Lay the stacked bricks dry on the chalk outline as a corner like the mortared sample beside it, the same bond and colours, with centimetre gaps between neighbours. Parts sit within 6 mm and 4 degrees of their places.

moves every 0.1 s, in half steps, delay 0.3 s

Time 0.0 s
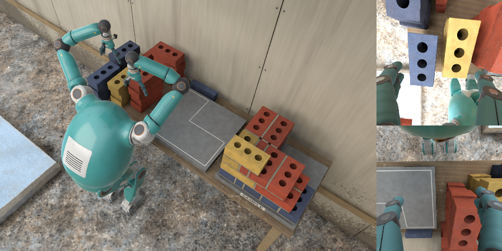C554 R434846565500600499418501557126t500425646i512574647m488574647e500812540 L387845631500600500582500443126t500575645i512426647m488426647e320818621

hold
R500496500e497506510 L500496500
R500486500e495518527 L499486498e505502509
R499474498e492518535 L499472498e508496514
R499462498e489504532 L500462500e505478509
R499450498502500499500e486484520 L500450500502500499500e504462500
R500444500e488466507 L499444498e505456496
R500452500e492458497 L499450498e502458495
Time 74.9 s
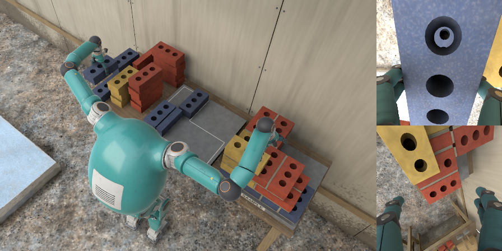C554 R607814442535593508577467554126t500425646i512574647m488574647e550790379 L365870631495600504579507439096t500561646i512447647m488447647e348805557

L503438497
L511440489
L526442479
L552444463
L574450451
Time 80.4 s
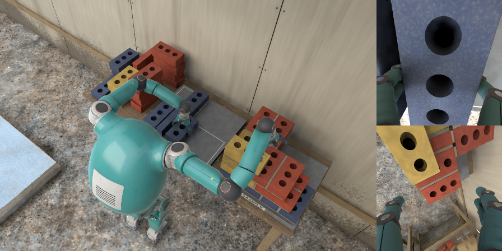C554 R608814441535593508577467554126t500425646i512574647m488574647e550790379 L503909539494600505579508440096t500560646i512447647m488447647e440831563

Lt500501500i500499500m500499500
Lt500502500i500498500m500498500
Lt500503500i500497500m500497500
Lt500504500i500497500m500497500
Lt500504500i500492500m500492500
Lt500501500i500493500m500493500
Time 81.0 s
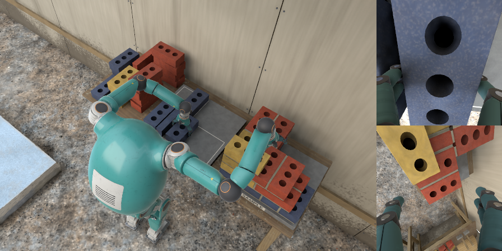C554 R608814441535593508577467554126t500425646i512574647m488574647e550790379 L503909539494600505579508440101t500563645i512445647m488445647e440831563

Lt500499500i500495500m500495500
hold
L500496500
L500482500t500499500
L501468502
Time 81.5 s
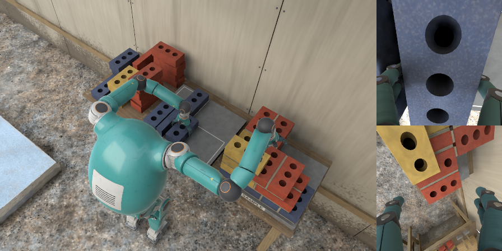C554 R607814441535593508577467554126t500425646i512574647m488574647e550790379 L503909539494600505579508440112t500566645i512437647m488437647e440831563

L503462501504500505500
L501466497508500510500
L496476501509500514500
L490486508509500514500
L485494512
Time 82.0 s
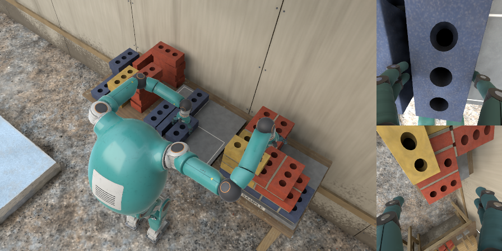C554 R607814441535593508577467554126t500425646i512574647m488574647e550790379 L503903539492599507579511440111t500564645i512437647m488437647e440828563

L481498513
L485500512t500494502
L490500508t500489503
L492500507t500486504
Lt500484504
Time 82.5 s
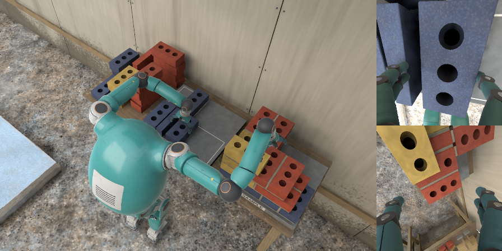C554 R608814441535593508577467554126t500425646i512574647m488574647e550790379 L500900541485598512578519441120t500573643i512437647m488437647e443825562

L492500507t500483504
Lt500483504
Lt500483503
L492500507t500483503
Lt500484503
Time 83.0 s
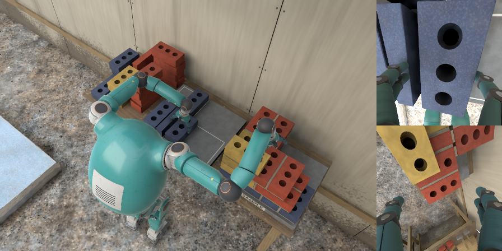C554 R608814441535593508577467554126t500425646i512574647m488574647e550790379 L500900541485598512578519440116t500570644i512437647m488437647e442825562

L492500507t500484502
L492500507
Le498492501
L492500507
L496500506
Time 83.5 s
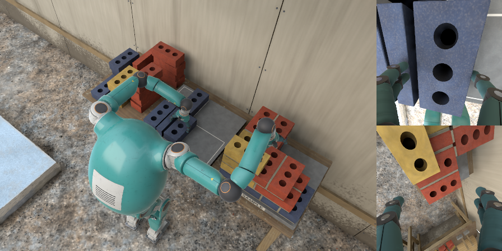C554 R608814441535593508577467554126t500425646i512574647m488574647e550790379 L499900541485598512578519440110t500564646i512437647m488437647e441824562

L506500498
L514496491t500490502
L512496493t500494501
Lt500498501
Lt500502500
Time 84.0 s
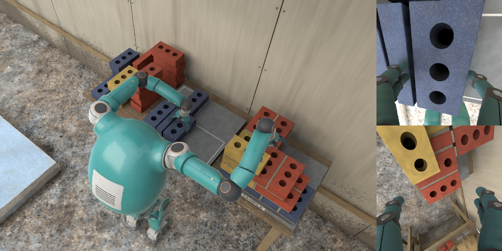C554 R607814441535593508577467554126t500425646i512574647m488574647e550790379 L500900541485598512578519441103t500557646i512437647m488437647e442824562

Lt500508499
L500498500t500513498i500497500m500497500
L500490500t500513498i500495500m500495500
L498478501t500509499
L487450505
L473426512
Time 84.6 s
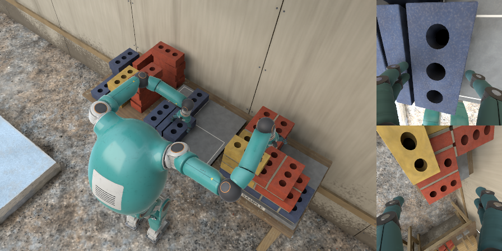C554 R607814441535593508577467554126t500425646i512574647m488574647e550790379 L501900540485598512578519441107t500560647i512436647m488436647e443823561

L453418522499500498500
L437420530497500497500
L428422535494500496500
L426424536494500496500
L428426535494500496500
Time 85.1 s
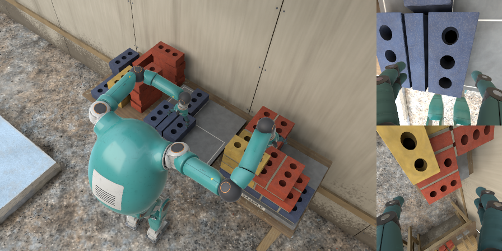C554 R608814441535593508577467554126t500425646i512574647m488574647e550790379 L495885543486598512578518440120t500569646i512432647m488432647e436815565

L427426538493500494500
L422432544495500493500
L419444545496500495500
L414464549495500498500
L409482553e393488489
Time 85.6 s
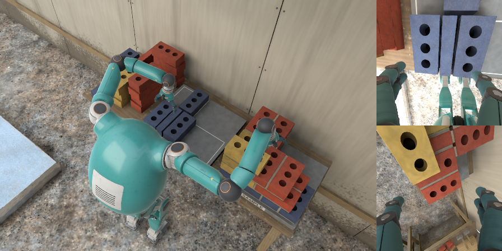C554 R608814441535593508577467554126t500425646i512574647m488574647e550790379 L475864553492599507579511440120t500569646i512432647m488432647e410803573

L408494556497500499500e397492481
L408498558e397496475
L409500560
L410502561
L410502561
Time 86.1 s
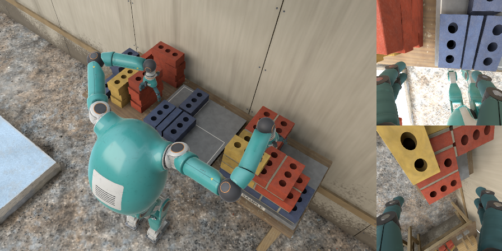C554 R607814441535593508577467554126t500425646i512574647m488574647e550790379 L451855567495600504579506439120t500569646i512432647m488432647e380799571

L410500563
L411500565
L411500565
L416500566
L416500568
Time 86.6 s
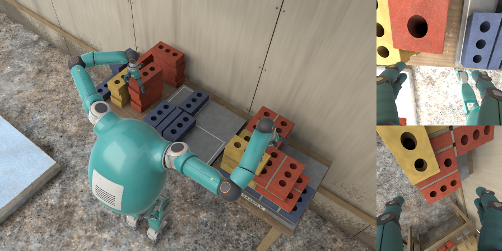C554 R607814441535593508577467554126t500425646i512574647m488574647e550790379 L426855583495600504579506439120t500569646i512432647m488432647e357799562

L414500568
L415500570
L416500572
L418502573503500501500
L420508572e503502503
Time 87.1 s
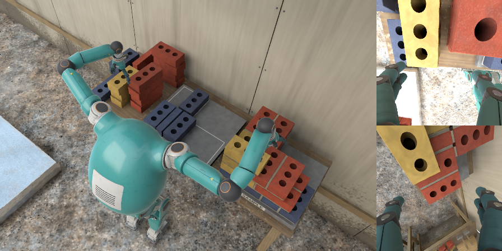C554 R607814441535593508577467554126t500425646i512574647m488574647e550790379 L402855601495600503579506439120t500569646i512432647m488432647e346799554

L422518572e510504509
L427538568
L435560561
L450576549
L465576537
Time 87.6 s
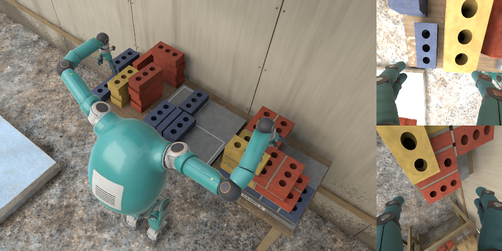C554 R607814441535593508577467554126t500425646i512574647m488574647e550790379 L379857621495600503579506439120t500569646i512432647m488432647e346800554

L482558520
L494534507
L500514500
hold
L500500500
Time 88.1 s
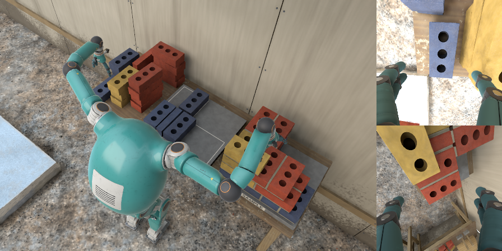C554 R607814441535593508577467554126t500425646i512574647m488574647e550790379 L367875633495600503579506439120t500569646i512432647m488432647e351807560

hold
L500502500
L501510502500502500500
L501522504
L501542504501500502500
L500560500
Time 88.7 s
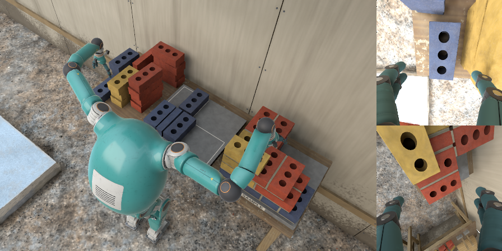C554 R607814441535593508577467554126t500425646i512574647m488574647e550790379 L367877633495600504579506439120t500569646i512432647m488432647e351808560

L500568500
L500568500
L500568500
L498568501
L500570500e514530510
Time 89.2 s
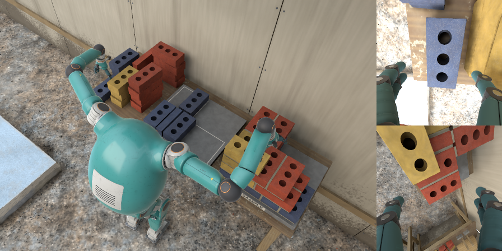C554 R607814441535593508577467554126t500425646i512574647m488574647e550790379 L367891633494600504579507439120t500569646i512432647m488432647e352813561

L500568500e517528511
L500568500
L500564500
L500548500
L500530500
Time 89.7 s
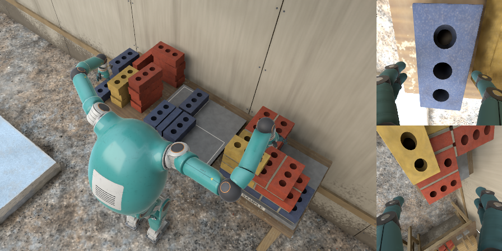C554 R607814441535593508577467554126t500425646i512574647m488574647e550790379 L367910634494600504579507439120t500569646i512432647m488432647e356821564

L500514500
hold
hold
Li500504500m500504500
Lm500505500
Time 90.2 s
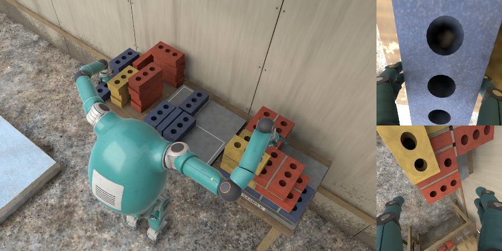C554 R607814441535593508577467554126t500425646i512574647m488574647e550790379 L367920634494600504579507439120t500569646i512432647m488432647e359828566

Li500504500
Li500504500m500504500
Li500504500m500504500
Li500504500m500504500
Li500504500m500504500
Li500504500m500504500
Li500504500m500505500
Li500504500m500505500
Li500504500m500505500
Li500504500m500505500
Li500504500m500505500
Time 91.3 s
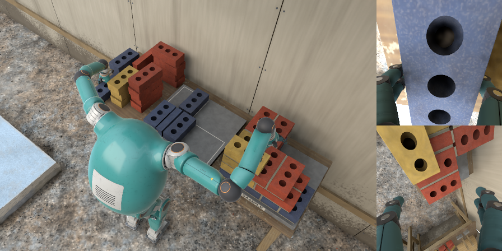C554 R607814441535593508577467554126t500425646i512574647m488574647e550790379 L367920634494600504579507439109t500569646i512443647m488443647e359828566

Li500504500m500500499
Li500504500m500499500
Lt500488501i500504500m500505500
Lt500473502i500514500m500516500
Lt500461501i500525499m500527499
L498498501t500462499i500530497m500531497
L498494501t500461498i500533497m500533497
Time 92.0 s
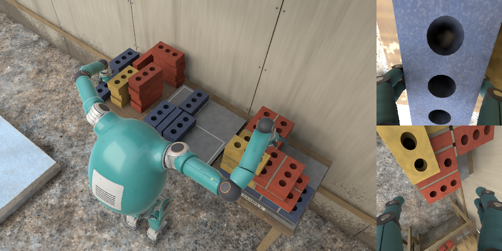C554 R607814441535593508577467554126t500425646i512574647m488574647e550790379 L367920634494600504579507439101t500565646i512448647m488448646e359828566

L496488501
L496484501i500533496
L497480503
L497478503
L497474503t500460498i500530497m500531497
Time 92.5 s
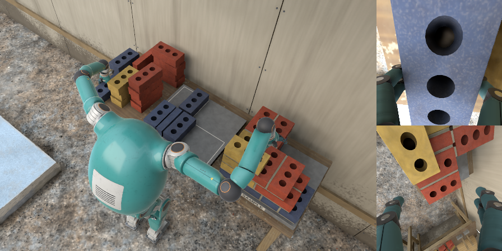C554 R607814441535593508577467554126t500425646i512574647m488574647e550790379 L368920633494600504579507439096t500562646i512448647m488449646e359828565

L501470502
L503468501
L502454499
L499452498
L500450500
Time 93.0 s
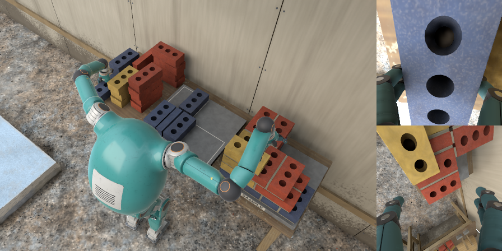C554 R607813442535593508577466554126t500425646i512574647m488574647e550790379 L367918634494600504579507439096t500561646i512448647m488448647e358827565

L503450497
L502442499
L501438497
L501438497
L501438497499500498500
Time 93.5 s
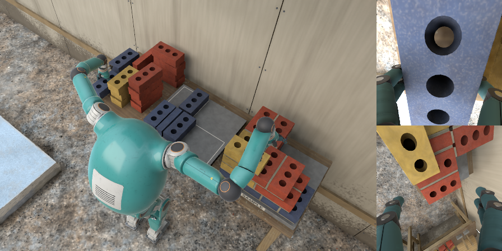C554 R607813442535593508577467554126t500425646i512574647m488574647e550790379 L367908634494600504579507439096t500561646i512448647m488448647e356822564

L502436499
L504436499
L503438497
L501438497
L499438498
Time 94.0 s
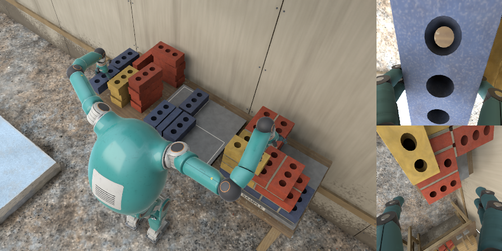C554 R607813442535593508577467554126t500425646i512574647m488574647e550790379 L367895634495600504579507439096t500561646i512448647m488448647e353815562

L503438497
L503438497
L501436497
L501438497
L501438497
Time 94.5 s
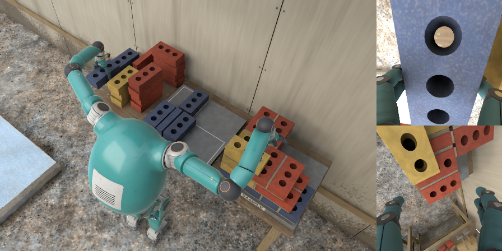C554 R607814442535593508577467554126t500425646i512574647m488574647e550790379 L367882634495600504579507439096t500561646i512448647m488448647e351810561

L501436497
L501436497
L503438497
L503438497
L503438497e506482500
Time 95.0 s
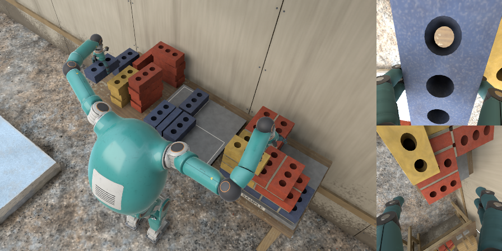C554 R607814442535593508577467554126t500425646i512574647m488574647e550790379 L367869634495600504579507439096t500561646i512448647m488448647e351806559

L503438497e506482498
L511438489e503482497
L525440482e500482494
L549444465e491484488
L571450450e487484483
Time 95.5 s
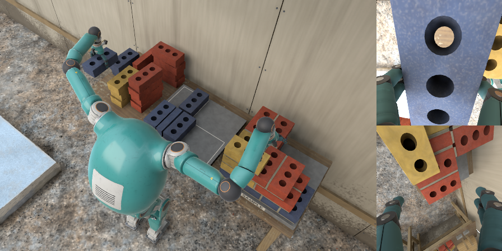C554 R607814442535593508577467554126t500425646i512574647m488574647e550790379 L367856634495600504579507439096t500561646i512448647m488448647e351803559

L586464438e491484486
L591470434e494486489
L590478432e501490497
L591482434e508492504
L593486433e514496510
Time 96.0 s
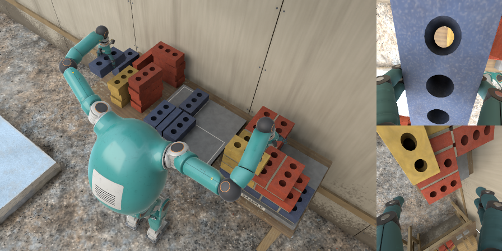C554 R607814442535593508577467554126t500425646i512574647m488574647e550790379 L383847622494600504579507439096t500561646i512447647m488448647e349799556

L593482435e520496514
L591486434e526498518
L591486434e534496522
L589484435e541492523
L591484434e546494526
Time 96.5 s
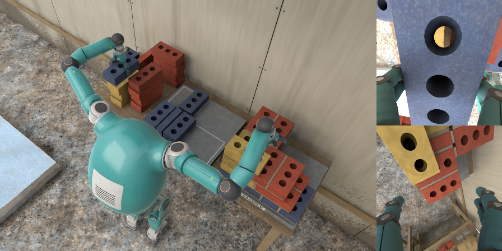C554 R607814442535593508577467554126t500425646i512574647m488574647e550790379 L408847605494600505579508439096t500561646i512447647m488448647e351797558

L591486434e554498529
L591484434e560496529
L589484435e567492526
L588486433e574496526
L589484435e579494522
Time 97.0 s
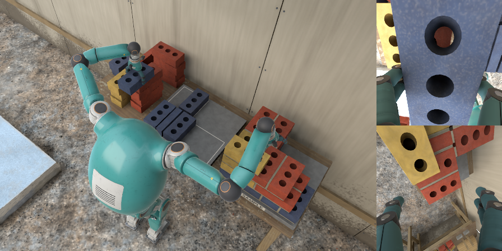C554 R607814442535593508577467554126t500425646i512574647m488574647e550790379 L433847588494600505579507439096t500561646i512448647m488448647e363797565

L591486434e584492518
L589486435e590488511
L587486436e590490507
L589486435e596488500
L589488435e596490494
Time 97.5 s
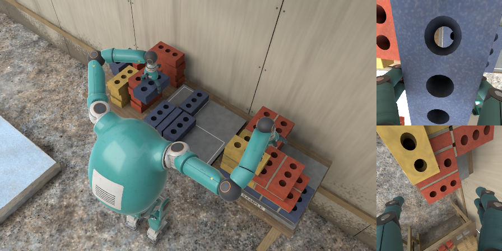C554 R607814442535593508577467554126t500425646i512574647m488574647e550789379 L457847570495600505579507439096t500561646i512448647m488448647e384796571

L587492436e596492488
L585504436e592496483
L579526443e589512482
L574542447e582522480
L570556448e579530477
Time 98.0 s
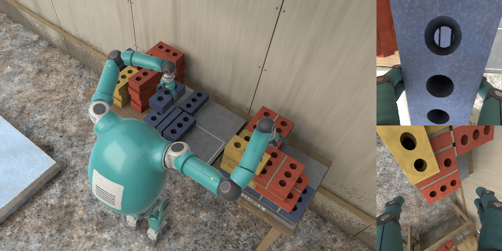C554 R608814441535593508577467554126t500425646i512574647m488574647e550790379 L482848553494600505579507439096t500561646i512447647m488448647e411795571

L568558449e577528471
L567556450e574532468
L567556450e572536465
L569556451e572538458
L567558451e569536451
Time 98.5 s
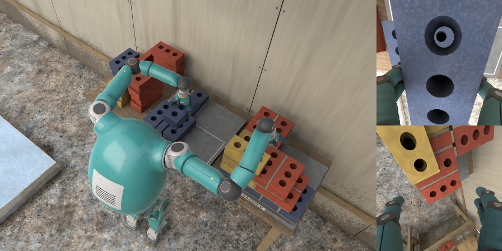C554 R608814441535593508577467554126t500425646i512574647m488574647e550789379 L502865539494600504579507439096t500561646i512447647m488448647e434802565

L563558453e564538448
L559562457e557542447
L540568470e544546458
L522562483501500497500e524538474
L506536493e509522490
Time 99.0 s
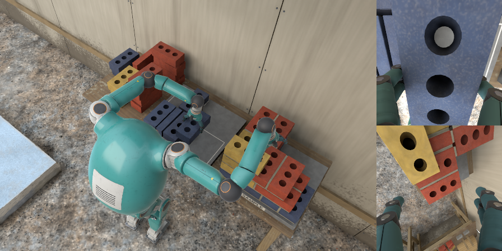C554 R608814441535593508577467554126t500425646i512574647m488574647e550790379 L521884526494600504579507439096t500561646i512448647m488448647e454814552

Le501502497
hold
hold
L500496500
L500504500
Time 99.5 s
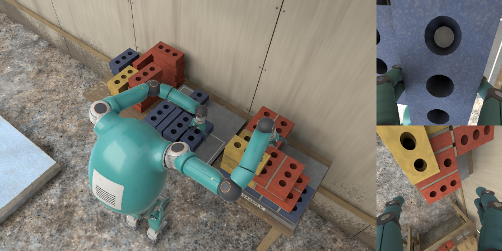C554 R608814441535593508577467554126t500425646i512574647m488574647e550790379 L525897522495600505579507439096t500561646i512447647m488448647e460824546

L497502499
hold
hold
L500484500
hold
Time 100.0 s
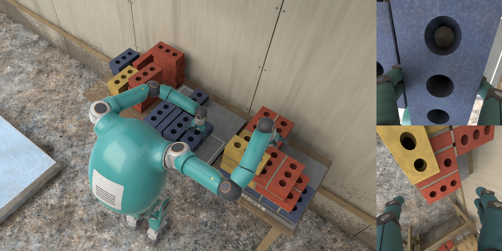C554 R608814441535593508577467554126t500425646i512574647m488574647e550790379 L525900522495600505579507439096t500561646i512447647m488448647e460825545

L501494497501500502500
L501504497
L500518496
L500526500
L499522498500500500500
L500510500
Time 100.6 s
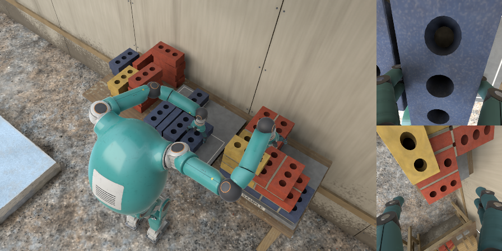C554 R608814441535593508577467554126t500425646i512574647m488574647e550790379 L525903522494600505579508439096t500561646i512447647m488448647e461826544

L499496498
L499490498
hold
hold
L500498500500500500500t500480502i500516500m500517500
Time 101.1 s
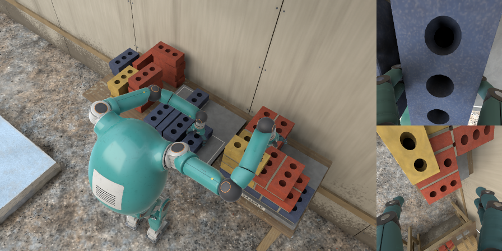C554 R608814441535593508577467554126t500425646i512574647m488574647e550790379 L525910522493600505579509439096t500561646i512447647m488448647e461831543

Lt500499500i500500501m500500501
Lt500502500i500499500m500499500
Lt500503500i500498500m500498500
Lt500503500i500497500m500497500
Lt500505500i500492500m500491500
Lt500503500
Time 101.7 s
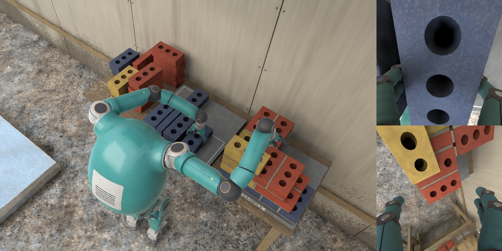C554 R607814441535593508577467554126t500425646i512574647m488574647e550790379 L525910522493600505579509439100t500563645i512445647m488446647e462831542

Lt500499500m500494499
hold
Lt500497500
L500490500
L500474500
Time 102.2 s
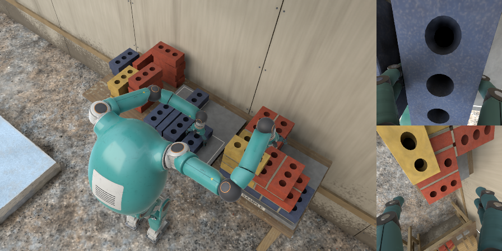C554 R607814441535593508577467554126t500425646i512574647m488574647e550790379 L525909522493600505579508439112t500567645i512438647m488437647e461831543

L500462500501500504500
L502462499505500509500
L500470500508500510500
L493480505511500511500
L488490509507500508500
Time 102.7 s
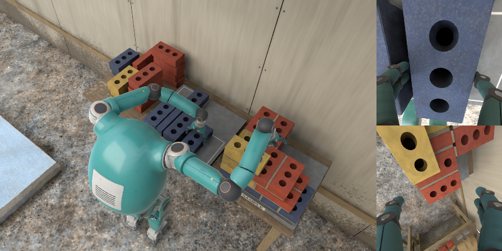C554 R607814441535593508577467554126t500425646i512574647m488574647e550790379 L525904522491599506579510439111t500565645i512437647m488437646e462828543

L483496513504498505500
L483500513t500495501
L489500511t500491502
L493500509t500487503
L492500507t500485504
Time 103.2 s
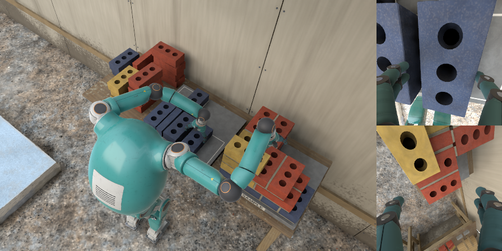C554 R608814441535593508577467554126t500425646i512574647m488574647e550790379 L523900523485598512578519441119t500573643i512437647m488437646e464825540

Lt500484504
L494500507500500500500t500483504
Lt500483504
L494500507t500483503
L493500509t500483503
